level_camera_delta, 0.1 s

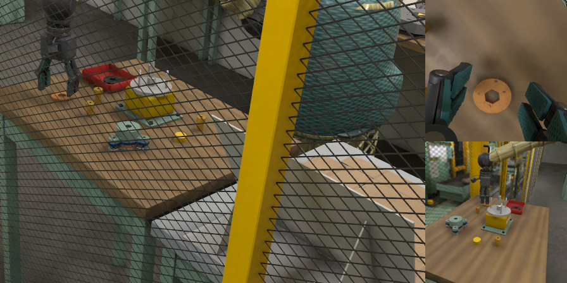R -344 682 1540, 0 100 -1, -97 0 26, 72. Camera 726, 5 46 89, 99 -12 0

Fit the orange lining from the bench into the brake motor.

R501502502500502500500
